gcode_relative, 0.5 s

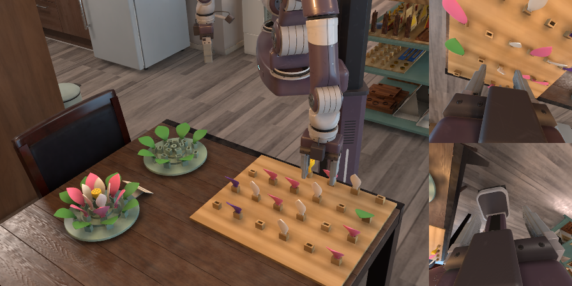R 322 -136 212, 0 0 -100, 0 -100 0, 94. L 31 526 129, 2 -1 -100, 90 -43 2, 62. Base. Camera 239 1498 872, 5 -84 -54, -100 -1 -7

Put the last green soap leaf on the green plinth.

T1 G91 G1 X-0.4 Y0.0 Z0.1
T2 G91 G1 X-94.9 Y56.1 Z-11.1 A0.1 B0.1 C-11.0 S61.5
